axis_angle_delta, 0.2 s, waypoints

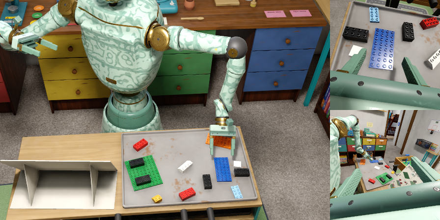R 416 -114 475, -7 99 -11, 91 11 39, 110. L 227 614 60, 67 34 -66, 44 -90 -1, 80. Base. Camera 1378 903 1490, -63 -31 -71, -47 88 2

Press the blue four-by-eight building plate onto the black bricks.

right position: 0.1 0.0 0.0; rotation: -0.62 -0.18 -0.77 0.3
left position: -0.1 0.1 -0.5; rotation: 0.14 0.09 0.99 2.5
base: 0.0 0.0 0.0
